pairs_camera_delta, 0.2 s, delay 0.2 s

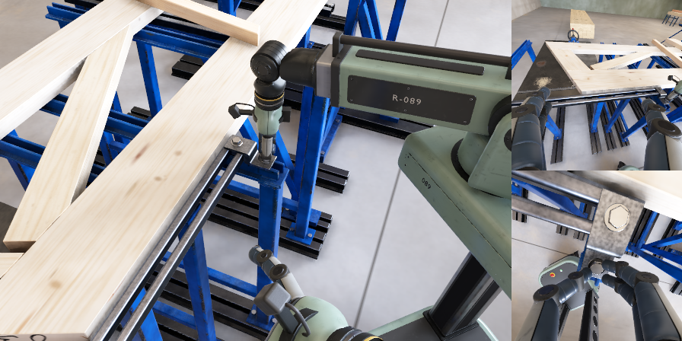R 25 -39 1022, -1 68 74, 5 -74 68, 13, tips 0 -15 146, 12 15 147, -12 14 146. L -39 142 463, -71 -7 71, 58 -63 52, 126, tips 0 75 145, 12 -74 147, -12 -74 147. Camera 782, 1 -68 -73

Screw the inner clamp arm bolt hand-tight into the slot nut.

R: position x=-1 y=+3 z=-1 rotation rx=-0.4 ry=+22.0 rz=+23.7 grip=-13 thumb thumb_x=+0 thumb_y=+7 thumb_z=-3 index index_x=+0 index_y=-5 index_z=-2 middle middle_x=+0 middle_y=-4 middle_z=-1 | L: position x=+0 y=+0 z=+0
